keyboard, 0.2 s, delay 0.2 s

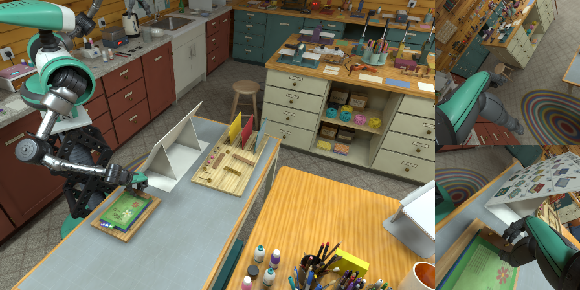R -339 914 843, 2 100 -2, 41 1 91, 21, tips 15 27 124, 24 64 126, 6 63 125, -11 43 56, -22 42 51. L -431 393 1673, 0 100 0, -82 0 -57, 96, tips 15 12 123, 21 -106 124, 4 -106 125, -13 -107 122, -28 -104 102. Base. Camera 977, 1 61 79, 100 -1 0

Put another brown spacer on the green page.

R> s1 z2 thumb 0 -7 1 index 0 4 1 middle 0 5 1
